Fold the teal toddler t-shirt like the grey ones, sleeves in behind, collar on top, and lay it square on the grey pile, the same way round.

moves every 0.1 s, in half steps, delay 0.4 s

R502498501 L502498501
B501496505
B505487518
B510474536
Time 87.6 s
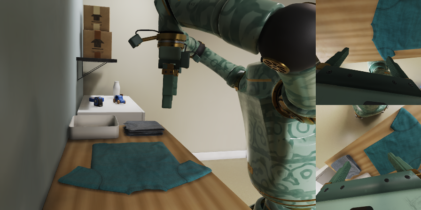C509 R517529490501600500492500400110e549479555 L507524393499600500508500600110e547490336

B515463552
B518455563
R500500500 B520452567
B519453565
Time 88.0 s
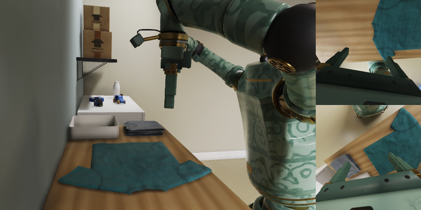C509 R514529490501600500497500400110e542479556 L509524392499600500503500600110e551490337

L500500500 B517459557
B512468544
B507481527
hold
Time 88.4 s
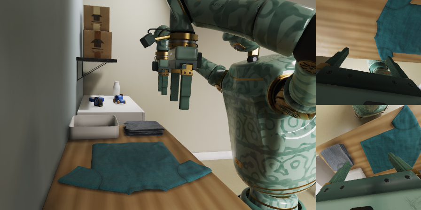C509 R502529487501600500515500401110e517479558 L514524390499600500484500599110e567490344

hold
hold
hold
hold
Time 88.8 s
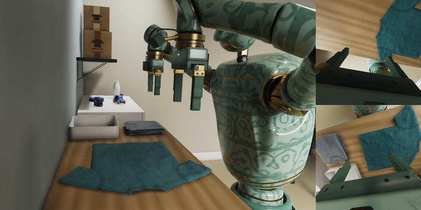C509 R496529485501600500524500403110e505479556 L517524390499600500475500597110e574490348

hold
hold
B501500500
B504500500
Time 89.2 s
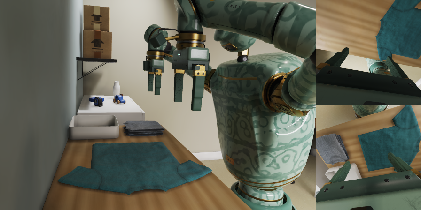C509 R496529485501600500524500403110e505479556 L517524389499600500476500597110e574490348

B509500500
B514500500
B516500500
B514500500
B510500500
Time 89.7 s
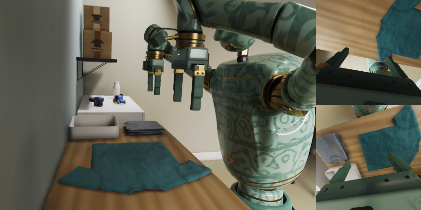C509 R495529485501600500524500403110e504479556 L516523389499600500476500597110e572490347

hold
hold
hold
hold
